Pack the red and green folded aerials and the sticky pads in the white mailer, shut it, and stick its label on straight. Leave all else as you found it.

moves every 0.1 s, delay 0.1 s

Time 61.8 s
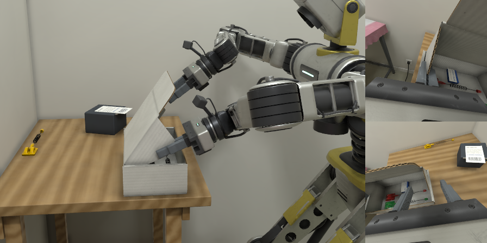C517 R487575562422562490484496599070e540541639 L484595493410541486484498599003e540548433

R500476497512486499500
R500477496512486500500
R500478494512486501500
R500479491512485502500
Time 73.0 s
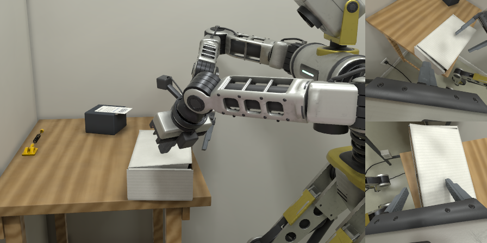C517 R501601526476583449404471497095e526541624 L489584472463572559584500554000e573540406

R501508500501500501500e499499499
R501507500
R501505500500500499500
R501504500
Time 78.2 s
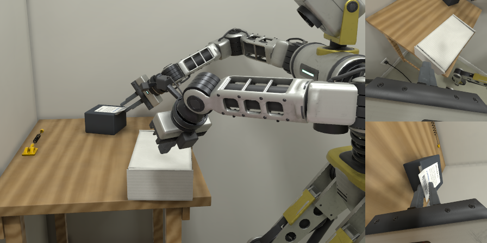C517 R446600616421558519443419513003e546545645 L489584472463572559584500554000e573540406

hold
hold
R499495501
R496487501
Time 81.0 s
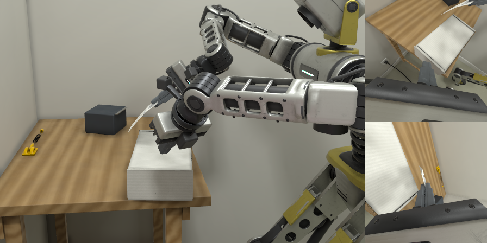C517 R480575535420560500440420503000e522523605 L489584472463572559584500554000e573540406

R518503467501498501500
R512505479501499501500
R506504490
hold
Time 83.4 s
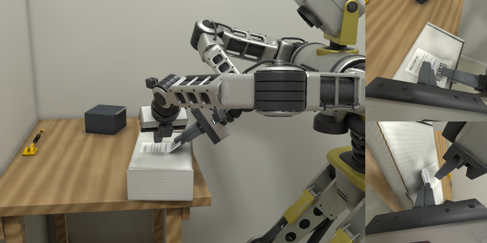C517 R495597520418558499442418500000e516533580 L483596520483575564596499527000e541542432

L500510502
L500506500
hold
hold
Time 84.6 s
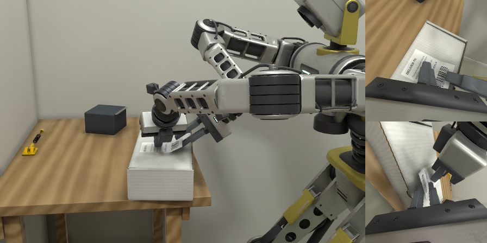C517 R497596520419558499442419500014e516533580 L482599522482574565596500527000e539543434

R513485500
R505472503499500499540 L500503500
R495465514497500497540 L498497500
R486464525494500495538 L494490500e499491504
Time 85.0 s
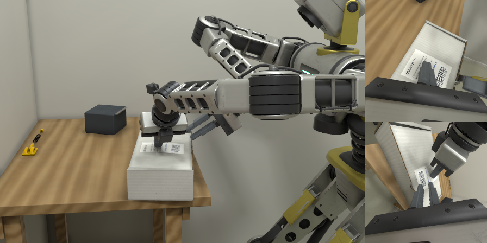C517 R503589520419558499442419500022e517529580 L482599522482574565596500527000e539543434

R481467532492501493500 L485492500e496496508
R479470535491501492500 L480501499
R477472536491501492500 L485509500
R477472537491501493500e527502558 L495510500
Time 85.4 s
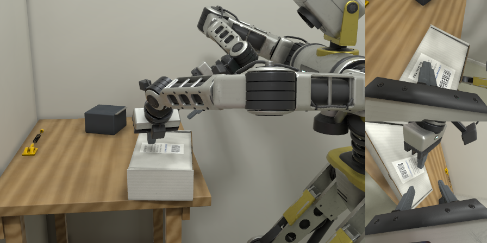C517 R496575533425566493434426509060e523524607 L477597522482574564596500527000e538543437

R478472535491501493500 L500507500
R480474533491501493500
R484481526493501494500
R489487517496500496500 L500502499
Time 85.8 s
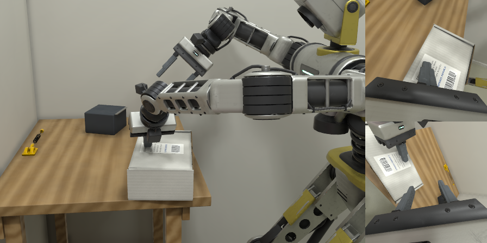C517 R486563549433572484426436520060e534526629 L476599522482574565596500527000e537545438

R494493508 L500496499
R497498503 L501489499
L506484500
L513485500
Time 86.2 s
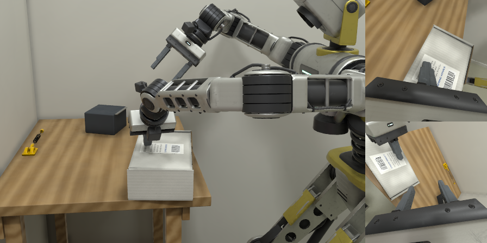C517 R483559554435574481424439522060e537528633 L476597522482574565596500527000e537543438

L524492500
L533498500
L536502500
L533504500
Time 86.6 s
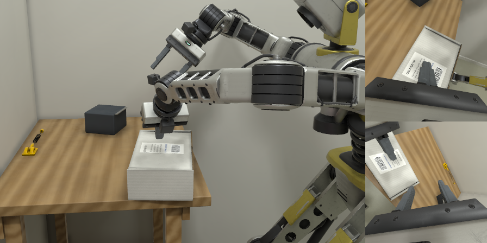C517 R483559554435574481424439522060e537528633 L485593522482574564596500527000e541538432

L521510500
L509516501
L503517501
L501513500
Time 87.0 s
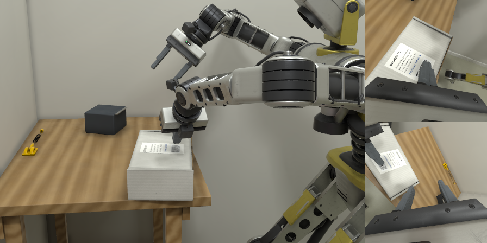C517 R483559554435574481424439522060e537528633 L495597522482574564596500527000e544537429

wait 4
R500500500
hold
hold
L500494499
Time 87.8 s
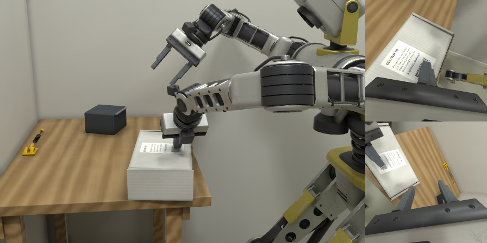C517 R483559554435574481424439522060e537528633 L495600522482574565596500527000e544539429

L500484498499499500540
L502473492500496500540
L505469484500493500540e518477486
L508468473500488500520e527473481
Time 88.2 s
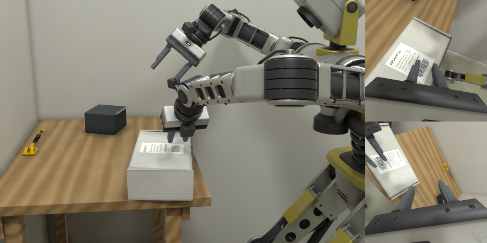C517 R483559554435574481424439522060e537528633 L496593520481574564596500529041e546535427

L510469465500484500500e536474476
L511470461501482500500e541479474
L511470460501482500500
L511471462500483500500
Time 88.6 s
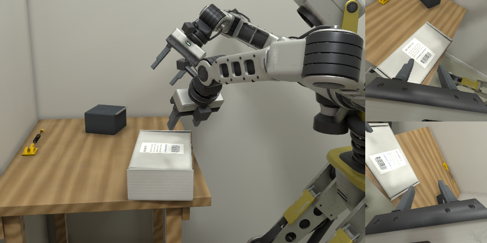C517 R483559554435574481424439522060e537527633 L500580506466574559587500550061e561524417

L510474465500484500500
L508480472500487500500
L505487481500492500500
L502494491500496500500
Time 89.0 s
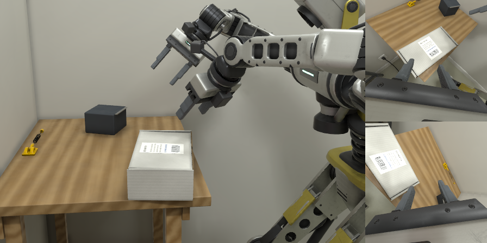C517 R483559554435574481424439522060e537527633 L504568491453573550573500569061e577522409

L500498497
hold
L500500500
hold
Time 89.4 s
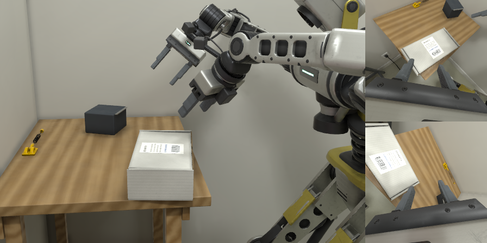C517 R483559554435574481424439522060e537527633 L505567489451573548570500571061e579523408

hold
hold
hold
hold
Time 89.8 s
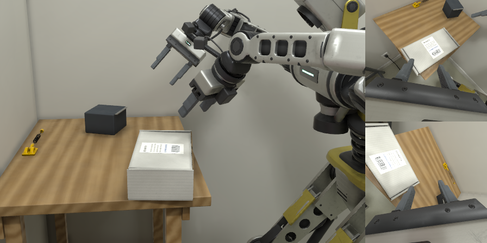C517 R483559554435574481424439522060e537527633 L505567489451573548570500571061e579523408

hold
hold
hold
hold
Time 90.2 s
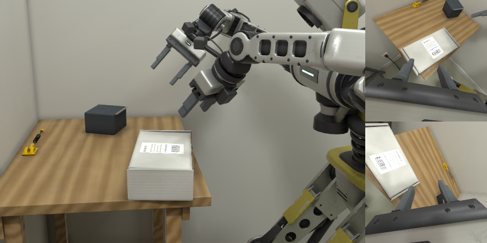C517 R483559554435574481424439522060e537527633 L505567489451573548570500571061e579523408

done
